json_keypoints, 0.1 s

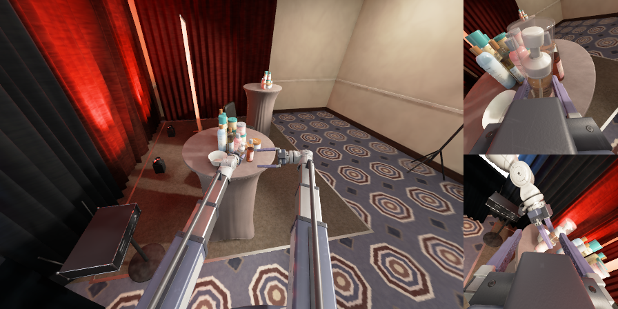R 702 -276 176, 31 94 -15, 78 -16 61, 80. L 825 -191 128, 84 -42 -35, -52 -81 -28, 44. Camera 48 -15 690, 80 -13 -58, -16 -99 0
{"right": {"points": [664.6, -388.4, 193.7, 662.7, -267.7, 145.5, 740.4, -283.6, 206.4]}, "left": {"points": [724.7, -140.3, 170.3, 808.3, -216.8, 119.4, 841.8, -165.2, 137.3]}}

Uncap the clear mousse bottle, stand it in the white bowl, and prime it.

{"right": {"points": [665.2, -384.2, 193.4, 663.3, -263.8, 144.3, 741.1, -279.3, 205.2]}, "left": {"points": [702.8, -131.9, 169.5, 783.8, -206.9, 114.2, 817.3, -165.9, 138.1]}}
